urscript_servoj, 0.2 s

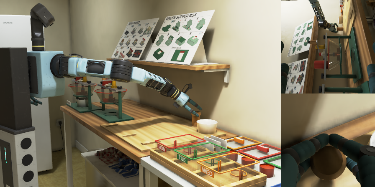R joints 84 78 -103 79 -141 44 -14, 567 -643 94, 56 -55 -62, -70 -72 0, 0, tips 19 -5 131, 19 7 131, -19 32 131, -19 -32 131. L joints 72 130 -128 131 -13 76 40, 164 235 155, 21 -98 3, 3 -3 -100, 112, tips 19 66 131, 19 -66 131, -19 -66 131, -19 66 131. Torso joints 714. Base. Camera -824 -1454 448, 75 65 -16, 65 -76 -1
servoj([1.4630, 1.3595, -1.7900, 1.3782, -2.4644, 0.7630, -0.2414]) # right
rq_move(255) # right
set_thumb([0.019, -0.005, 0.131]) # right
set_index([0.019, 0.007, 0.131]) # right
set_middle([-0.019, 0.032, 0.131]) # right
set_ring([-0.019, -0.032, 0.131]) # right
servoj([1.2514, 2.2710, -2.2308, 2.2847, -0.2276, 1.3333, 0.7049]) # left
rq_move(0) # left
set_thumb([0.019, 0.066, 0.131]) # left
set_index([0.019, -0.066, 0.131]) # left
set_middle([-0.019, -0.066, 0.131]) # left
set_ring([-0.019, 0.066, 0.131]) # left
set_torso([0.714])
set_base([0.000, 0.000, 0.0000])

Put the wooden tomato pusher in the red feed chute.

set_thumb([0.019, -0.003, 0.130]) # right
set_index([0.019, 0.005, 0.129]) # right
set_middle([-0.019, 0.026, 0.130]) # right
set_ring([-0.019, -0.026, 0.130]) # right
servoj([1.2509, 2.2717, -2.2300, 2.2851, -0.2283, 1.3329, 0.7052]) # left
set_base([0.000, 0.000, 0.0006])
